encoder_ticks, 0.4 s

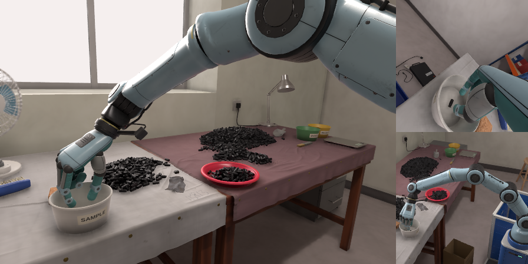R joints 70 37 16 63 42 64 -111, 636 -700 62, 4 -13 -99, 94 33 0, 14, tips 18 33 148, 18 78 149, 7 52 89, -12 48 79, -25 47 71. Camera 665 -79 360, -47 -86 -22, -88 47 4
2843,2469,2230,2762,2528,2771,783,14,18,33,148,18,78,149,7,52,89,-12,48,79,-25,47,71

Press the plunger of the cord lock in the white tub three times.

2843,2471,2232,2763,2530,2766,778,15,18,33,148,18,78,149,7,51,88,-12,48,79,-25,47,71
